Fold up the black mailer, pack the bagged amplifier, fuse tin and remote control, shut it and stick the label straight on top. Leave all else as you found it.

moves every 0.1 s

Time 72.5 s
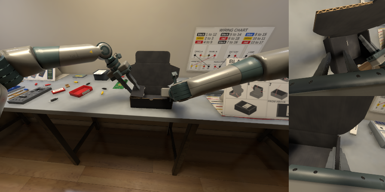C532 R539585392505555583600500493009e610511316 L484573384547587512588455486046e387521319 E500532

L505508501503493540497e576445510
L503511501503494537500
L502515501503495529500
L500518500502496521500
L497519500
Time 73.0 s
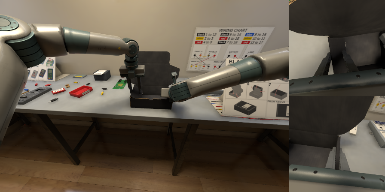C532 R539585393506555583600500493009e609511317 L485578385503598518600498493044e413503323 E500532

L494518501501499505500
L491514505511500500500
L489507510523500498500
L490502515533500498500
L493499519538500497503e484480481
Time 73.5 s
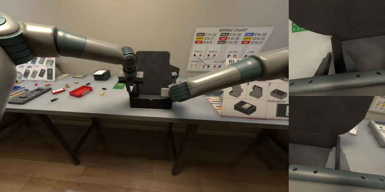C532 R538585392506555583600501493009e609511316 L481582388502591542600501494043e409501320 E500532

L498499520538501497500e495483486
L500499520536501497500e502491494
L500500519532501498500e504503503
L500501517529500498503e503514511
L500500513522500498500
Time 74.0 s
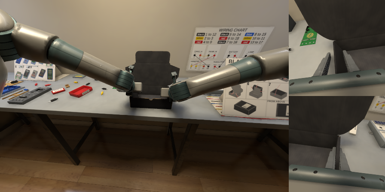C532 R538585393506555583600500493009e608511317 L482582396506561579600500492047e408498317 E500532

hold
hold
hold
hold
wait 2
L498499501501499501460
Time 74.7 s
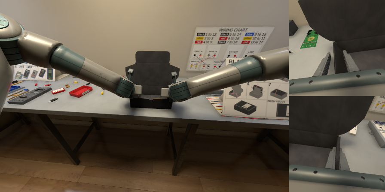C532 R538585392506555583600500493009e609511316 L482582397507555583600500492047e408501319 E500532

L498499500501499501460
L496498500501499501464
L499498499500500500500
hold
hold
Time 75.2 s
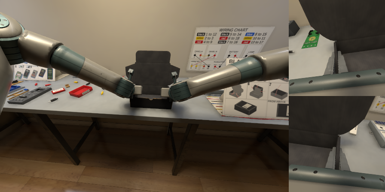C532 R538585392505555583600501493009e609511316 L481582397505555584600501493008e408500319 E500532

L501498499500500499500
hold
hold
hold
hold
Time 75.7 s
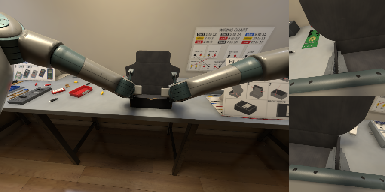C532 R538585392505555583600501493009e609511316 L481582397505555584600501493008e409500319 E500532

L501501499500500499508
L501503500
L501507500501500499500
L501510500502500499500e495519510
L500512501503500500500e493524512
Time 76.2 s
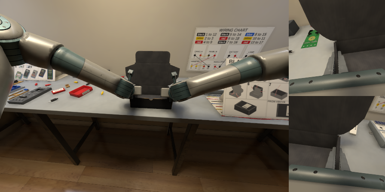C532 R539585393506555583600500493009e609511317 L481583397506554584600500493009e408502320 E500532

L499515502504500500500e492528514
L498519503504500500508
L497522503505500499500
L497522504507500499500
L497521505509500500500
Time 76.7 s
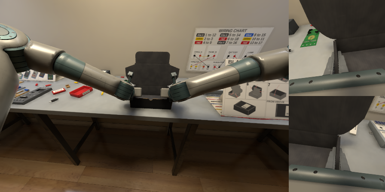C532 R538585393506555583600500493009e608512318 L481585398506554584600499493010e405507323 E500532

L497520505510500500500
L496521505
hold
hold
R500506502
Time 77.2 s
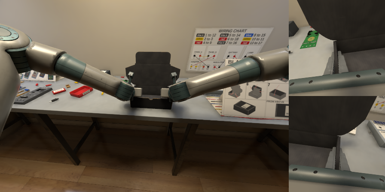C532 R539585393507555583600500492009e608512318 L482584399507552585600500492010e406508323 E500532

hold
hold
R500506502505499499540 L494523503507499499540
R500505502505499499540 L494523503507499499540
R500505502505499499540 L493523503507498500533
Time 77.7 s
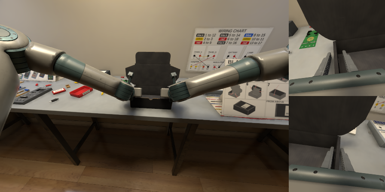C532 R539585393507555583600500492039e608512318 L482584399508552585600499491050e405508323 E500532

R501506502505499500521
R501506502
hold
R501501501504499499500 L494518503506498500500
R502492499502500499500 L495511501504498501500
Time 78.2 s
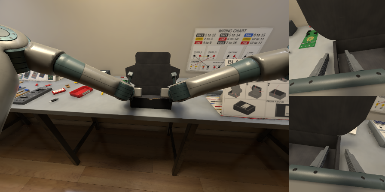C532 R538585393506556583600501492060e609512318 L482584398508553584600499491060e405508323 E500532

R501478493502500499500e501485490 L497502499502498501500
R500460482e504474481 L499491497501498501500
R500446471501500500500e508464471 L500475491503499501500
R505438463498500500500e513461463 L499458481
R520444458492501501500e526466454 L493446471501496500500
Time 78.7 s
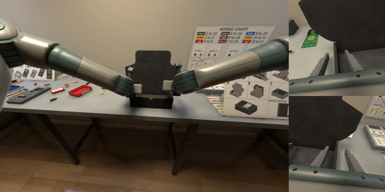C532 R539569384506556583600500492060e611500307 L482579394506556583600500492060e405501317 E500532

R541459453486503502500e542479446 L484442466496489498500
R559477450480504503500e555495441 L470446468490477497500
R570489448477504504500e561509440 L457455471484465496500
R573494446476504504500e560519441 L447465476480456494500
R574496445476505504500e555526444 L441474482478452491500
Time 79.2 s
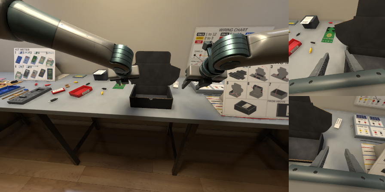C532 R562558365507575566599501487060e633498283 L468558383482567572596497526060e405485305 E500532

R573496445476505504500e549533450 L438483492479451487500
R573495445475505504500e545541458 L436490504481450483500
R572495445475504503500 L435498516483450481500
R572495445476504503500 L434503525486450479500
R565495450478504503500 L435507530489451478500
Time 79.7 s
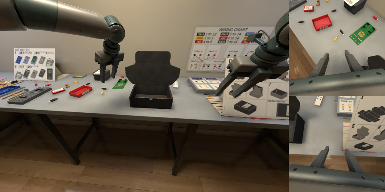C532 R592556342506593537598502481060e651514264 L442554385464589529554495584060e404488307 E500532

R553495458482504502500 L434507531493451477500
R536496470487503501500 L434508532499451477500e484531518
R519497483 L434508533504451477500e479529512
L434508534509451478500e474527505
L435508534514452478500e465528500
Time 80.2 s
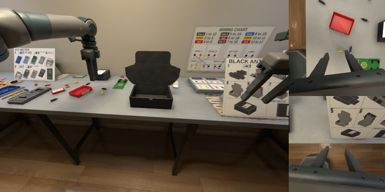C532 R607555331504598521597501478060e656521257 L416557399486599507483490598060e396501314 E500532

R500500499 L435508533517452479500e458529495
L435507533519452480500
L434507533519452481500
L434506534520453481500
L434506534520453481500
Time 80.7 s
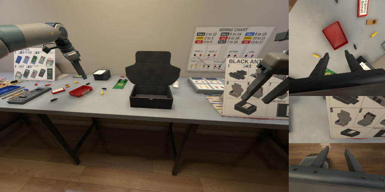C532 R608555331505598521597500477060e656521258 L389561413503596529421485559060e380511310 E500532

L434506533519454482500
L440504529517458483500
L451503524514466487500
L467502516510477491500
L482500508506487496500
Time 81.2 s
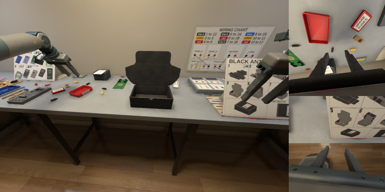C532 R608555331505598521597500477060e657521258 L366563425501586551400499505060e371518306 E500532

hold
hold
L501499499501500500500
L501499499
hold
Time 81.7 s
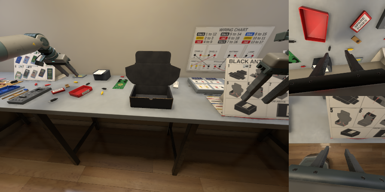C532 R608555331505598521597500477060e656521258 L364563425500585553400500500060e370518305 E500532

hold
B504505499
B512512497
B521521495
B529529494
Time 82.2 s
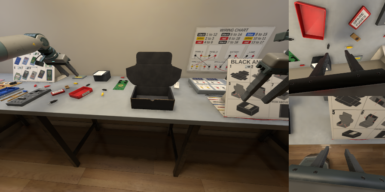C532 R607555331504598521597500477060e656521259 L364562426500585553400500500060e369519306 E500532

B536536492
B542541490
B545545490
B547547490
B547547489
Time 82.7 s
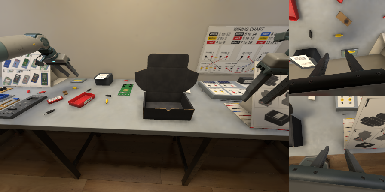C532 R608555331505598521597500477060e656521258 L364563426500585553400500500060e370518305 E500532

B546545489
B543542490
B538538492
B532532493
B524524494
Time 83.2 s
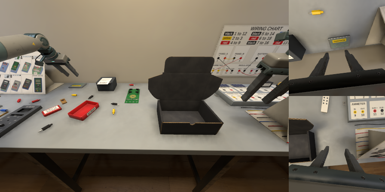C532 R608555331505598520597500477060e657521257 L364564425500585553400500500060e370518304 E500532

B516516496
B507508498
hold
hold
hold
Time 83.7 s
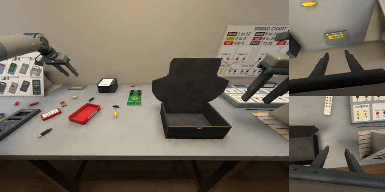C532 R608555331505598521597500477060e656521258 L364563425500585553400500500060e369518305 E500532

hold
hold
hold
hold
L499511499500500500540
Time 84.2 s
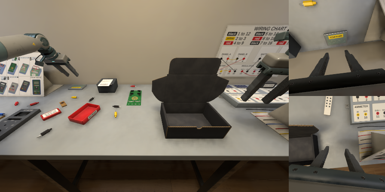C532 R608555331505598521597500477060e656521258 L364563425500585553400500500060e370518305 E500532

L498525500500499500540
L496539500500499500540
L496544500500499500529
L496542500
L498538500
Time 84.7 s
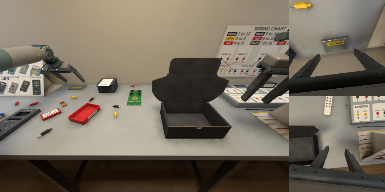C532 R608555331505598521597500477060e657521258 L363577426499585553400500499128e367524305 E500532

L499532499
L500526499
L500516499
hold
hold
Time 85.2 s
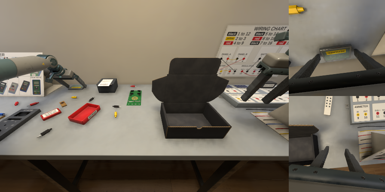C532 R608555331505598521597500477060e657521258 L362588426499585553400500499128e365529305 E500532

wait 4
L500498498
hold
hold
L500499498
hold
hold
hold
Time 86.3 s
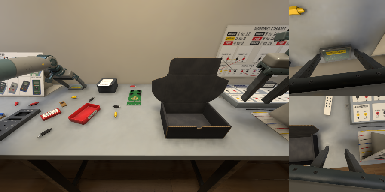C532 R608555331505598521597500477060e657521258 L362588426500585553400500499128e364529305 E500532

R501500505500500500510 L500499499500500500480
R503500511 L500496499
R504501516 L500483499
R505501517 L502466497
R505501517 L509450491
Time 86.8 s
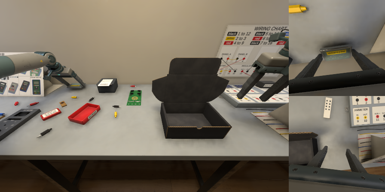C532 R609555336505598520597500477070e656520260 L362582425500585553400500499111e365527304 E500532

R505501517 L520442482
R504501520 L534447469
R503502524 L546457457
R503503527 L556469448
R503503528e490491517 L562477444
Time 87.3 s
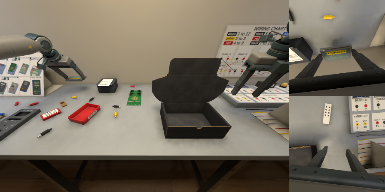C532 R610557346505598520597500477070e653518265 L379563411499584554400499499111e361515294 E500532

R503503529e490491517 L565482444
R502503529e489491518 L567486444
R501503529e489492519 L568489444
R499504528 L569492444
R497504528 L569493445
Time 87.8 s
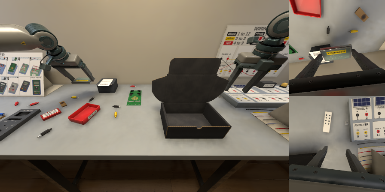C532 R611558358505598520597500477070e649515272 L407558389499584554400499499111e359506283 E500532

R496505528 L570494445
R496504529 L569495446
R496504529 L570495446
R495504528 L570495446e527470503
R493505528 L571494446e533466504
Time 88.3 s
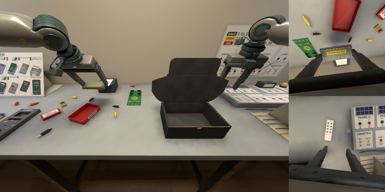C532 R609561371505598520597500477070e643513281 L436555367499584554400499499111e365496281 E500532

R491505527 L570494446e539463504
R491505528 L570494445e544462505
R491505527 L570495445e550461504
R491506527 L570495446e555461503
R491508524 L572495448e562461502
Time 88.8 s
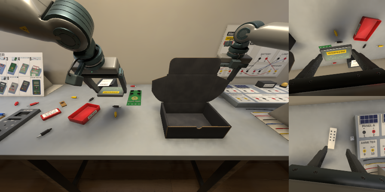C532 R605563382505598520597500477070e636512291 L464553345499584554400499499111e384479282 E500532

R492511522 L573496451e568463502
R493513520 L577499458e576467505
R493514519 L581503466e582474509
R493514518 L584508479e587482514
R493514517 L586512491e589492518
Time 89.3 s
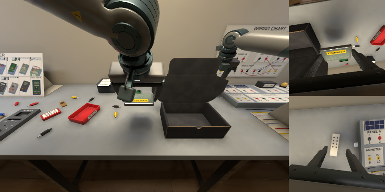C532 R602569391505598520597500477070e631513298 L497554331498585553400499499111e416466284 E500532

R495513512 L586516502e588501521
R496513507 L584518509500501499500e586509522
R498513503500499500500 L583519513e583515521
R498512501 L579517514e577519518
R499512500 L567515512e565520514
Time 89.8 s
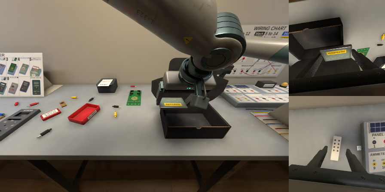C532 R601576394504598520598500478070e629515301 L531561335498585553400499499111e451468291 E500532

R498512500 L552511510
R498508499 L531506506
R498503499 L515502503
hold
hold
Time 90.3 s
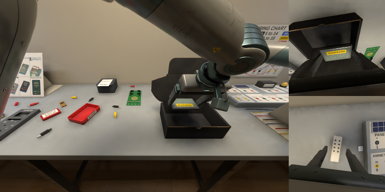C532 R601578394504598520598500478070e630517302 L542563338499585553400500500111e464473293 E500532

hold
hold
L499514500
L499529500
L499545501
L499551502
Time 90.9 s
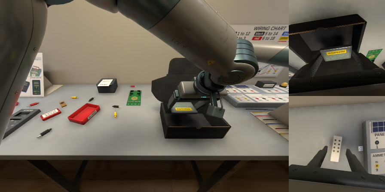C532 R601578394504598520598500478070e630517302 L542571338500585553400500500111e466475295 E500532

L499548502
L499539501
L499524501
L499513502
hold
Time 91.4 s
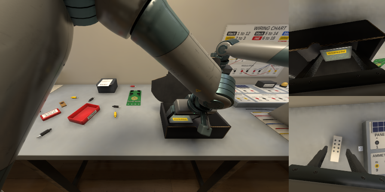C532 R601578394504598520598500478070e630517302 L542587339500585553400500500111e472480299 E500532

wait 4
L498500500
hold
hold
L498500499500500500510
L498500499500500500507
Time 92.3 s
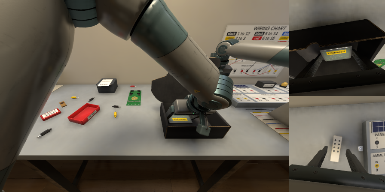C532 R601578394504598520598500478070e630517302 L541587340500585553400500500122e472481300 E500532

hold
hold
L499490499e498497497
L500474499e492492494
L499454499e482485491
